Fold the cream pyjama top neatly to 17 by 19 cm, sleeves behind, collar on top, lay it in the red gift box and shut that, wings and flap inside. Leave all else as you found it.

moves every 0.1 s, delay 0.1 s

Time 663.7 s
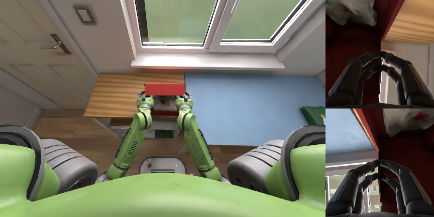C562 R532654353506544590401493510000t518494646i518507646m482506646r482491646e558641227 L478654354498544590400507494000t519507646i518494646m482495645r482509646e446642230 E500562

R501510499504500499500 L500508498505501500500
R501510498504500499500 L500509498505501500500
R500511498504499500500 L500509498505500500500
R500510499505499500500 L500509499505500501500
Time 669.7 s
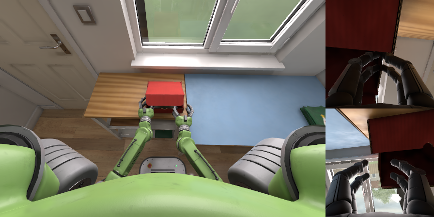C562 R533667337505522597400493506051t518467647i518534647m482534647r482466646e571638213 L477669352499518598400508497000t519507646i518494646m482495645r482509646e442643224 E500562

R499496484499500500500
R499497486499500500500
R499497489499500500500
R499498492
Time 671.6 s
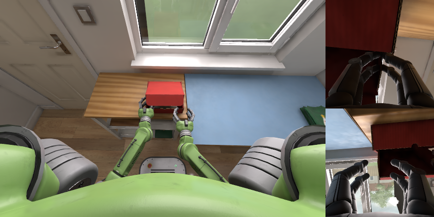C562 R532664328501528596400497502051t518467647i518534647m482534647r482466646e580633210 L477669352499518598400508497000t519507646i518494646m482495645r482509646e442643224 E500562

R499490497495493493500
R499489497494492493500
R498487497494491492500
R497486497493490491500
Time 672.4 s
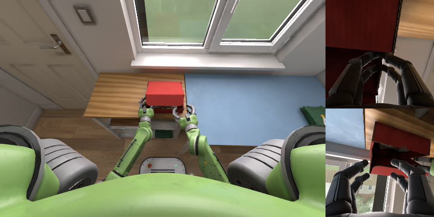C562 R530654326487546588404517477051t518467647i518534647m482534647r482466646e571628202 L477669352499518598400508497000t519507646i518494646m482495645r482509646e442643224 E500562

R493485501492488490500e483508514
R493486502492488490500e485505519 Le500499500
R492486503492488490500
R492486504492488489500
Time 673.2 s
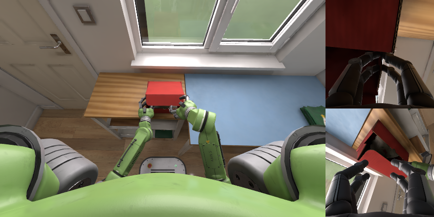C562 R523642328477572565429533438051t518467647i518534647m482534647r482466646e559633221 L477669352499518598400508497000t519507646i518494646m482495645r482509646e442643224 E500562

R489491509492489490500
R489492510491488490500
R489493512492488490500
R489494512492489490500
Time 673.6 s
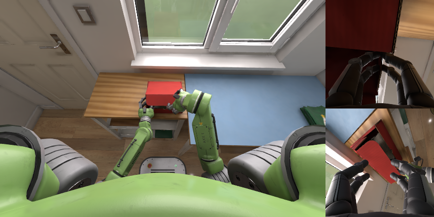C562 R518639332479583552446534423051t518467647i518534647m482534647r482466646e553631238 L477669352499518598400508497000t519507646i518494646m482495645r482509646e442643224 E500562

R490495512492489490500
R490497513492489491500
R491500513492489491500
R491502512492489490500
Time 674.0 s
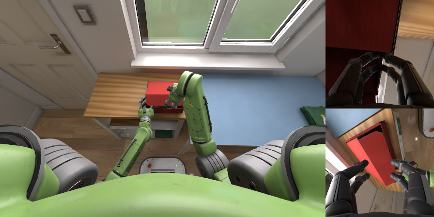C562 R514637338484591538465531412051t518467647i518534647m482534647r482466646e548624253 L477669352499518598400508497000t519507646i518494646m482494645r482509646e442643224 E500562

R492504511492489490500
R494506511493489490500
R495508510493489490500
R496509508493489491500
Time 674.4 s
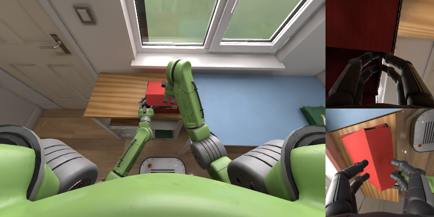C562 R511640343494597525485524404051t518467647i518534647m482534647r482466646e543616263 L477669352499518598400508497000t519507646i518494646m482494645r482509646e442643224 E500562

R497509506494490492500
R498509505496494495500
R499509504
R500508503e500501500
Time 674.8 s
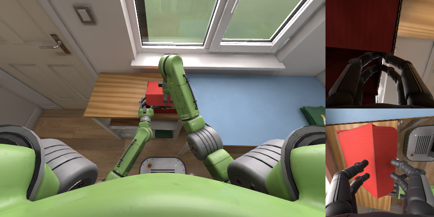C562 R510644345501599516498516401051t518467647i518534647m482534647r482466646e539611270 L477669352499518598400508497000t519507646i518494646m482494645r482509645e442643223 E500562

R500507502e501499499 Le500499501
R500505501
R500504501
hold
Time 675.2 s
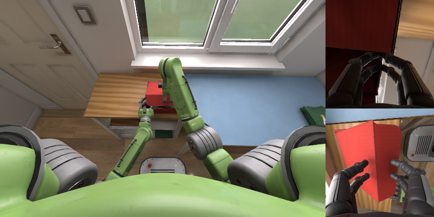C562 R510647347501599516498516401051t518467647i518534647m482534647r482466646e539612270 L477669352499518598400508497000t519507646i518494646m482494645r482509646e442643224 E500562

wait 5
R501499499
hold
hold
R500499499
hold
Lt500499500i500502499m500505498r500494498
Lt500501500i500501500m500501500r500499500
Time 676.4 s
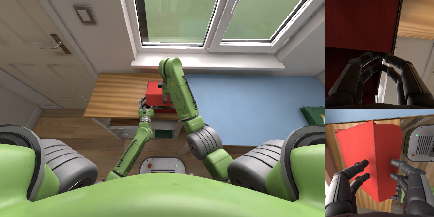C562 R510647347501599517498517401051t518467647i518534647m482534647r482466646e539612270 L477669352499518598400508497000t519508647i518494646m482494646r482509646e442643223 E500562

Li500499500m500499500r500501500
Lt500502500i500498500m500498500r500502500
Lt500502500i500497500m500498500r500502500
Lt500503500i500497500m500497500r500503500
Lt500508500i500490500m500491500r500508500
Lt500513500i500485500m500486501r500514500
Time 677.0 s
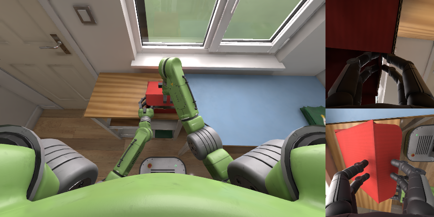C562 R510647347501599517498517401051t518467647i518534647m482534647r482466646e539612270 L477669352499519598400508497005t519511647i518491646m482491646r482513646e442643223 E500562

Lt500517500i500481500m500482501r500518500
Lt500517500i500481501m500481501r500519501
Lt500517500i500481500m500481500r500519500
Lt500517500i500481500m500481500r500519500
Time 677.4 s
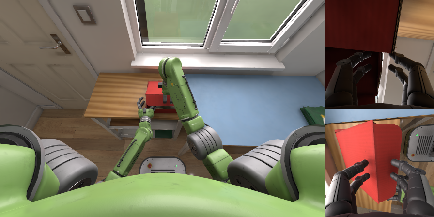C562 R510647347501599517498517401051t518467647i518534647m482534647r482466646e539612270 L477669352499519598400508497046t519532647i518469647m482470647r482533647e442643223 E500562

Lt500518500i500481500m500481500r500519500
Lt500518500i500482500m500481500r500519500
Lt500517500i500482500m500481500r500518500
Lt500516500i500482500m500482500r500518500
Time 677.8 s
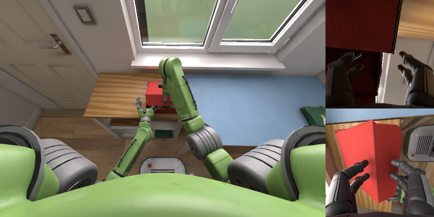C562 R510647347501599517498517401051t518467647i518534647m482534647r482466646e539612270 L477669352499519598400508497093t519555647i518446647m482446647r482557647e442643223 E500562

Lt500515500i500482499m500483499r500515499
Lt500509500
Lt500507500r500503500
Lt500503499i500499500
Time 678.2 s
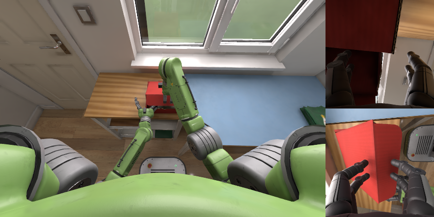C562 R510647347501599517498517401051t518467647i518534647m482534647r482466646e539612270 L477669352499519598400508497126t519572647i518426646m482427646r482574646e442643223 E500562

hold
hold
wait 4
L501499498
L500499495
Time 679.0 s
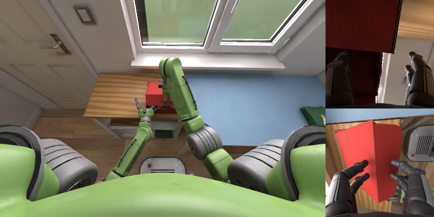C562 R510647347501599517498517401051t518467647i518534647m482534647r482466646e539612270 L477669352499519598400508497126t519575646i518426646m482426646r482574647e442643223 E500562

L500498492499500500500
L500497488
L500497485
L500497483499500500500
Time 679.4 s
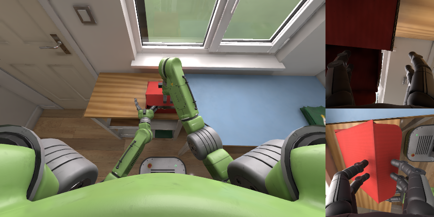C562 R510647347501599517498517401051t518467647i518534647m482534647r482466646e539612270 L477669349499520598400508497126t519575646i518426646m482426646r482574647e440643221 E500562

L500496482
L500495482499500500500
L500496482499500501500
L500496482499500501500
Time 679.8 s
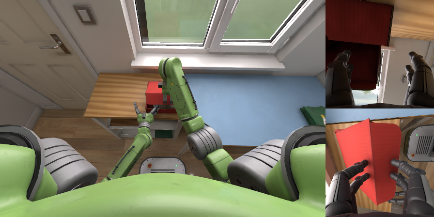C562 R510647347501599517498517401051t518466647i518534647m482534647r482466646e539612270 L477667342499521598400508497126t519575646i518426646m482426646r482574647e435640217 E500562

Rt500499499 L500495483499500500500
L500495483498500500500
L500496483
L500496484499500500500
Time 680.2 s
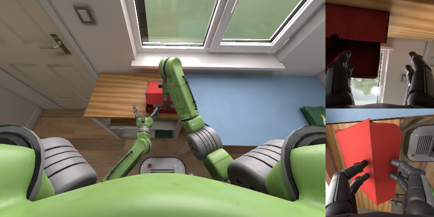C562 R510647347501599517498517401052t518466646i518534647m482534647r482466646e539612270 L476666334499524597400507497126t519575646i518426646m482426646r482574647e429638215 E500562

L500497487
L500497491499500500500
L500498494
hold
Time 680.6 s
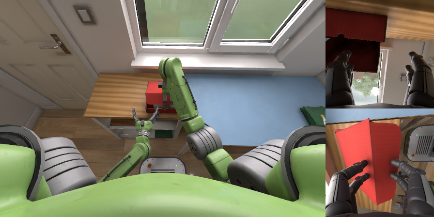C562 R510647347501599517498517401052t518466646i518534647m482534647r482466646e539612270 L476665329499526597400507497126t519575646i518426646m482426646r482574647e424635214 E500562

L501500499
hold
hold
hold
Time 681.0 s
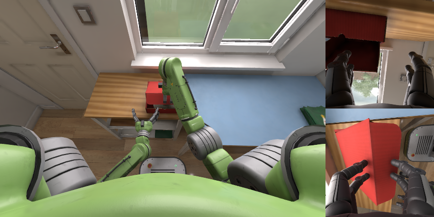C562 R510647347501599517498517401052t518466646i518534647m482534647r482466646e539612270 L476665328499526597400507497126t519575646i518426646m482426646r482574647e423635214 E500562

R501499499498499500500 L499497499
R501500499496499500500 L497494499499500500500
L495492500497500500500
R500502498500500500500 L494491500497500500500
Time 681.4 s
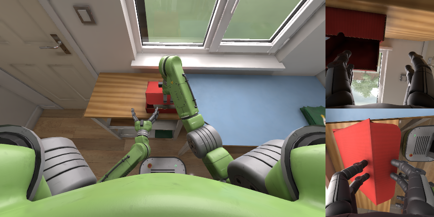C562 R510647347500599513499513401052t518465646i518534647m482534647r482466646e539611272 L475663328499527596400507497126t519575646i518426646m482426646r482574647e423635213 E500562

R500502497502500500500t500501501 L494489499497501500500
R501503497 L493487499496501501500
R501503497502500500500 L491485501495500501500
R501503497r500500501 L490484502495500500500
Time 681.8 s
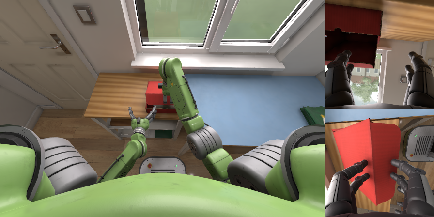C562 R510648346500599515499515401052t518466647i518534647m482534647r482466646e539612271 L472658329500533595400507497126t519575646i518426646m482426646r482574647e425633209 E500562

R501504497502500500500 L489483503494500500500
R501505497502500500500 L488481504494500501500
R501505497503500500500r500501500 L488480508493501501500
R500505497503500501500 L489480511492501501500
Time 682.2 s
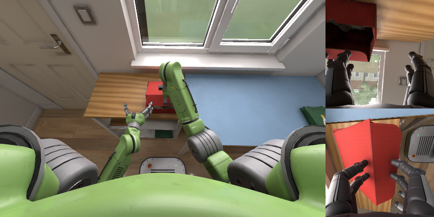C562 R510650345501598519499519402052t518466647i518534647m482534647r482465647e540614268 L467651331500541591400506497126t519575646i518426646m482426646r482574647e432632205 E500562

R500505497503500501500 L491481514492501501500
R501505498503500500500t500501499 L492482517492501501500
R501506497502500500500 L493484521492500501500
R500505497503500500500 L495485523492500500500
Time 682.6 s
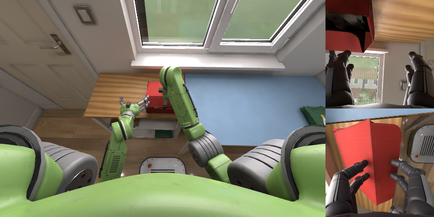C562 R510652345500597523499523403051t518466647i518534647m482534647r482466647e541617265 L462643337500552586400505498126t519575646i518426646m482426646r482574647e444636211 E500562

R500505498503500500500 L497486525492501500500
R501506498503500500500 L498487526492501501500
R501505498503500500500r500501499 L499489527492501501500
R500505497503500500500t500499501 L500492528492500501500
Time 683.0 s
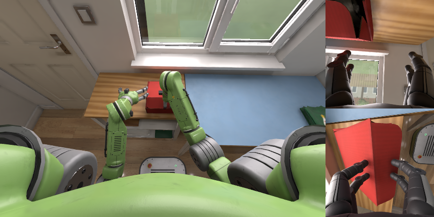C562 R510654344500596527499527404052t518467646i518534647m482534647r482466647e542620262 L461639347501560580400504498126t519575646i518426646m482426646r482574647e451639231 E500562

R500505497502500500500 L501494528492500501500
R500504498502500500500r500501500 L503494527492501501500
R501504498503500500500 L505496526492501500500
R501505497503500500500 L506498526492500500500
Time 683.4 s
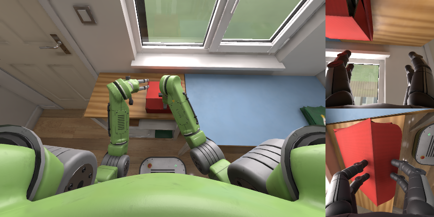C562 R510656343500595531499531405053t518466647i518534647m482534647r482466646e543622259 L462636361501570571400502499126t519575646i518426646m482426646r482574647e454637252 E500562

R501505497502500500500 L507500525493500501500
R500503498502500500500 L509501525493501501500
R500503498 L510503524492501501500
R500503499501500500500t500501500 L511504523492500500500
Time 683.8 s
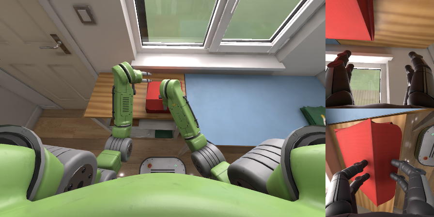C562 R510658343500594534499534406053t518465647i518534647m482534647r482466646e544624257 L465637371501577563400502499126t519575646i518426646m482426646r482574647e456632268 E500562

R501503499501500500500t500501499r500500501 L512505522493500500500
R501502499501500500500 L513506522493501501500
L514507521492501501500
R500500499 L514507521492501500500
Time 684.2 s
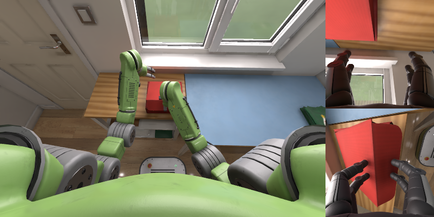C562 R510659342500593536499536407052t518466646i518534647m482534647r482466647e545624255 L471640382500585552400500500126t519575646i518426646m482426646r482574647e459626282 E500562

L515508521493501500500
L517508521494501500500
L518508520495501500500
L517509520497500500500
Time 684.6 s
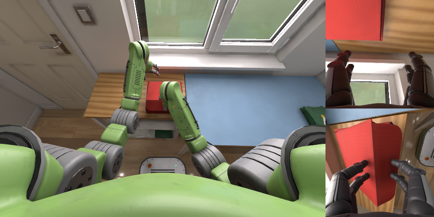C563 R510659342500593536499536407052t518466646i518534647m482534647r482466647e545624255 L477644391501591542400500501126t519575646i518426646m482426646r482574647e462619294 E500562

L517510520
L518510519
Rr500500499 L518511518
L517512518
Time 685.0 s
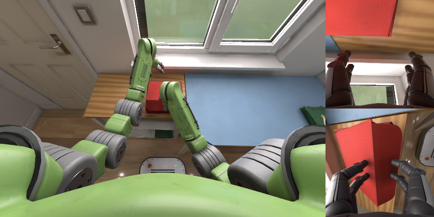C563 R510659342500593536499536407052t518466646i518534647m482534647r482466647e545624255 L485649400500592540400500501126t519575646i518426646m482426646r482574647e467613302 E500562

L516513516
L515515514
Rt500500501 L512516511
L510515509
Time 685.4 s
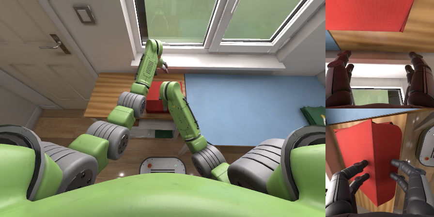C563 R510659342500593536499536407052t518466646i518534647m482534647r482466646e545624255 L492655407500592540400500501126t519575646i518426646m482426646r482574647e470608308 E500562

L508515506
L506515504
L504515502
L503513500
